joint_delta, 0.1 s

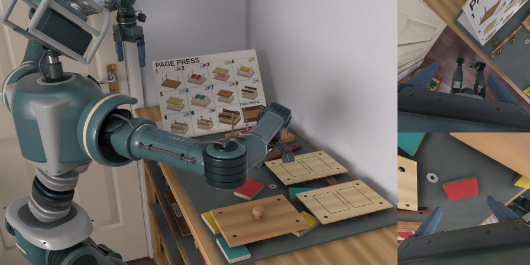R joints 112 87 -114 106 -68 84 -81, 365 -386 75, -5 37 -93, -99 -13 0, 100. L joints 138 37 -105 99 -51 98 -120, 389 150 310, 0 0 -100, 0 -100 0, 110. Torso joints 368. Base. Camera -485 -1026 708, 64 63 -43, 69 -72 -4

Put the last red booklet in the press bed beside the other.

R485498493497495481492500 B500500500
